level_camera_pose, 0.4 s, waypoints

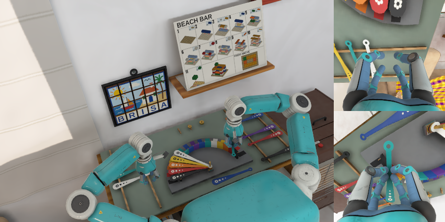R 192 958 869, -1 100 -3, -62 2 78, 11, tips 0 -12 122, 13 0 122, 0 13 122, -12 0 123. L -182 976 728, -1 100 1, 90 1 -44, 32, tips 0 22 124, 23 0 123, 0 -23 123, -22 0 123. Base. Camera 1061, -7 64 76, 99 11 0
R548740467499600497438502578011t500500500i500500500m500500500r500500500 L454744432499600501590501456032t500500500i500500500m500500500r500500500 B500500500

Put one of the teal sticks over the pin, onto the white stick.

R527740463500600499406500534000t500506497i491500495m500490495r511500494
